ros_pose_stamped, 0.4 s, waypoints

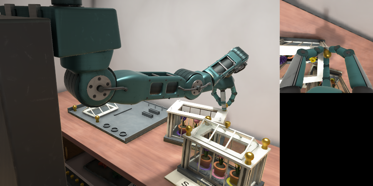R 719 -141 185, 25 -12 -96, -22 -97 7, 24, tips 0 -17 152, 15 9 153, -22 13 153. Base. Camera -274 -434 573, 74 58 -34, 62 -78 2
pose: {position: {x: 0.7187, y: -0.1411, z: 0.1846}, orientation: {x: 0.984, y: -0.106, z: 0.132, w: 0.048}}
gripper: {position: 0.0236}
thumb: {thumb_x: 0.0000, thumb_y: -0.0174, thumb_z: 0.1520}
index: {index_x: 0.0149, index_y: 0.0086, index_z: 0.1526}
middle: {middle_x: -0.0222, middle_y: 0.0128, middle_z: 0.1531}
base: {forward: 0.0000, left: 0.0000, turn_left: 0.000}

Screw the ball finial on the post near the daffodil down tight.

pose: {position: {x: 0.7200, y: -0.1425, z: 0.1841}, orientation: {x: 0.952, y: -0.274, z: 0.122, w: 0.070}}
gripper: {position: 0.0172}
thumb: {thumb_x: 0.0000, thumb_y: -0.0098, thumb_z: 0.1524}
index: {index_x: 0.0143, index_y: 0.0088, index_z: 0.1527}
middle: {middle_x: -0.0198, middle_y: 0.0116, middle_z: 0.1524}
base: {forward: -0.0001, left: 0.0000, turn_left: 0.000}
